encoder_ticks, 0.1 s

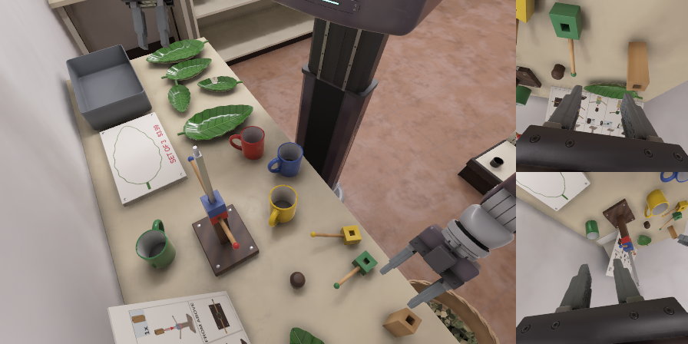R joints 33 28 25 132 -73 -46 -6, 367 -205 368, 50 50 -71, -70 71 1, 35. L joints 59 79 18 81 -80 -40 4, 383 448 131, 61 -20 -77, 31 95 0, 58. Torso joints 988. Base. Camera 644 333 694, -42 -38 -82, -65 76 -2
2429,2371,2328,3554,1213,1522,1976,35,2715,2943,2247,2974,1138,1597,2094,58,988,0,0,2048

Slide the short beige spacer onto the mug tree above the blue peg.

2428,2371,2328,3553,1213,1522,1977,35,2772,2994,2247,2920,1188,1596,2092,58,988,0,0,2048
